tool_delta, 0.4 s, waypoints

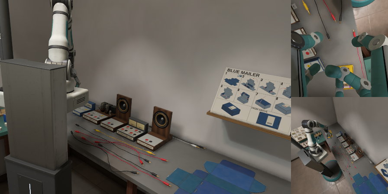R -498 462 1507, 0 100 0, -95 0 32, 67, tips 0 -59 147, 47 -15 147, -9 -13 116, -29 40 146, -47 -15 147. Base. Camera 787, 3 30 95, 100 -9 0

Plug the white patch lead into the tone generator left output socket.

R500500500500500500504t500500500i501500500m496495485r500500500l499500500 B452411499
